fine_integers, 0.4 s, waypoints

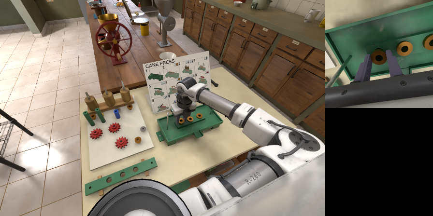R 608 -282 93, 0 0 -100, 0 -100 0, 32. Base. Head -22 49. Camera 243 -29 680, 61 -25 -75, -37 -93 0
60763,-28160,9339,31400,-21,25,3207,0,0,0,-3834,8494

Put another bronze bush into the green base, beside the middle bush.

60777,-28176,8295,31383,-46,95,0,-1,-2,0,-3668,8482
